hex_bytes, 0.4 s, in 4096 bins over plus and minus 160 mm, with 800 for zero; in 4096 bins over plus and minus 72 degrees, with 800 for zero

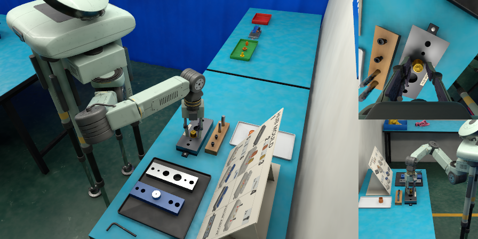R 23 768 812, 0 100 -1, -100 0 1, 37. Base. Camera 1620, -3 65 76, 100 4 0

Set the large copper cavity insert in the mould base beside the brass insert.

7FD7E771B80080180E891800800800
